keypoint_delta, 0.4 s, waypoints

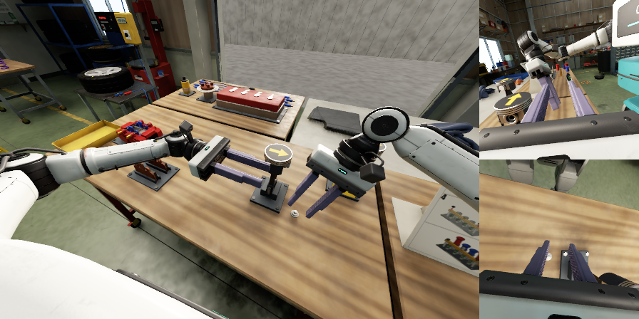R 167 393 227, -38 92 -12, -82 -28 50, 44. L 52 289 253, 90 0 -44, -44 0 -90, 44. Base. Head 19 44. Camera 508, 0 69 72, 100 0 0

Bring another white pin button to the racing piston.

R475539520594503546573535507 L500500500 B500500500
